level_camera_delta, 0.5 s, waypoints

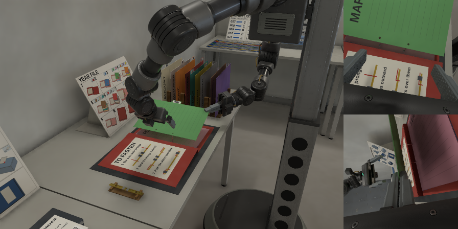R 170 583 1265, -90 20 -39, 10 96 26, 0. L -44 545 1068, 28 71 65, 92 0 -40, 110. Base. Camera 690, 0 43 90, 100 -1 0

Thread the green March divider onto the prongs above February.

R499526501500501500500 L500500500 B500500500
